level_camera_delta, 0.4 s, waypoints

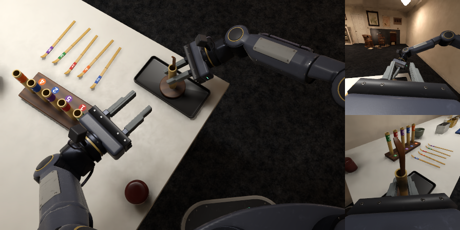R -10 808 404, -85 47 -23, -26 0 97, 24. L -77 623 243, 69 8 72, 72 4 -69, 40. Camera 901, 0 94 33, 100 0 0

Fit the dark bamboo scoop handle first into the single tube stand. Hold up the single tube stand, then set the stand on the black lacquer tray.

R500501500500500500526 L500500500
